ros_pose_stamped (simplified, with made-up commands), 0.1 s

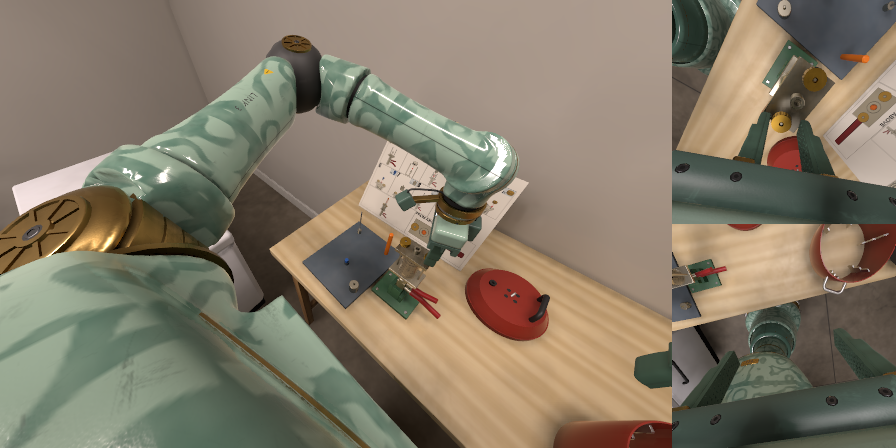R 306 -149 429, 0 0 -100, 0 -100 0, 110. L 443 104 238, 1 0 -100, 93 37 0, 33. Base. Camera 118 56 622, 47 47 -75, 71 -70 0
right_pose: {position: {x: 0.3056, y: -0.1494, z: 0.4294}, orientation: {x: 1.000, y: 0.000, z: -0.002, w: 0.001}}
right_gripper: {position: 0.1100}
left_pose: {position: {x: 0.4426, y: 0.1036, z: 0.2383}, orientation: {x: 0.561, y: 0.828, z: 0.001, w: 0.003}}
left_gripper: {position: 0.0327}
base: {forward: 0.0000, left: 0.0000, turn_left: 0.000}

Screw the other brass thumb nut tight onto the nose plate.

right_pose: {position: {x: 0.3055, y: -0.1493, z: 0.4295}, orientation: {x: 1.000, y: 0.000, z: -0.002, w: 0.001}}
left_pose: {position: {x: 0.4421, y: 0.1028, z: 0.2350}, orientation: {x: 0.384, y: 0.923, z: 0.001, w: 0.004}}
base: {forward: 0.0001, left: 0.0000, turn_left: 0.000}
